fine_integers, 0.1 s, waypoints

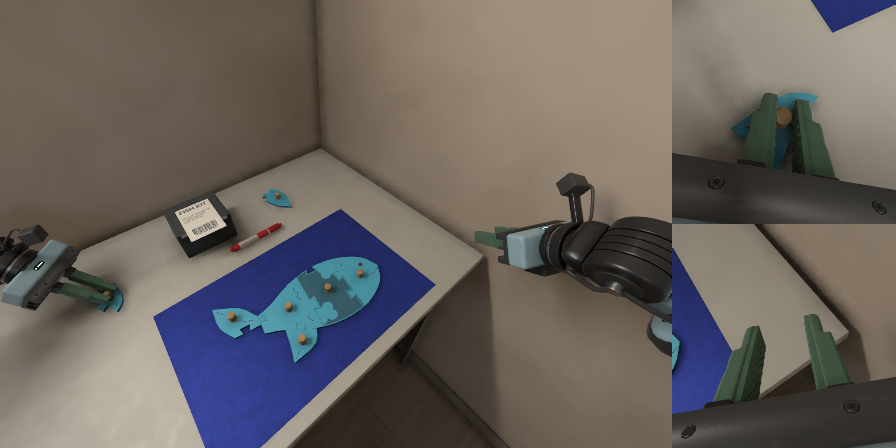R 538 -283 136, 74 20 -64, 26 -97 0, 32. L 483 455 26, 0 -72 -70, -100 0 0, 13. Base. Head 0 46. Camera 203 0 510, 70 0 -72, 0 -100 0
53796,-28334,13640,-27213,-3577,-12774,3226,48291,45515,2565,17571,-17476,7377,1252,0,0,0,6,7998

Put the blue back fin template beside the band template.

53795,-28336,13646,-27156,-3773,-12743,3226,48291,45615,3765,17576,-17484,7384,0,33,-15,-3,-118,7928
